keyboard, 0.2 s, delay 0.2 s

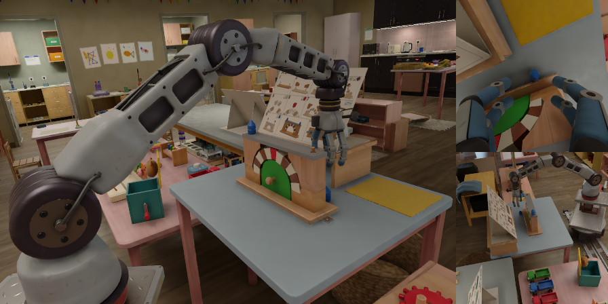R 282 328 863, 0 100 0, 17 0 -99, 67, tips 19 -42 146, 18 41 147, -18 41 146, -18 -41 147. Base. Camera 472, -3 31 95, 100 9 0

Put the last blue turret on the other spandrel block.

> d1 f20 s2 e2
